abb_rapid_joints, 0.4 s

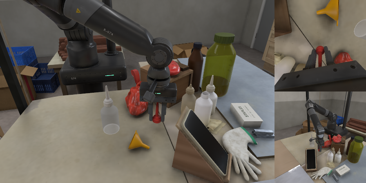R joints 13 59 62 102 -61 61 -92, 549 282 42, -1 -1 -100, -25 -97 1, 28. Camera 1052 156 435, -86 11 -49, 14 99 -3
MoveAbsJ [12.9,59.4,62.5,102.2,-61.0,61.0,-92.0], vmax, fine, tool0;
g_MoveTo 28.0;

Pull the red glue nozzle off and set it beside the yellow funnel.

MoveAbsJ [11.7,61.2,60.1,102.3,-63.2,58.8,-90.7], vmax, fine, tool0;
g_MoveTo 0.0;
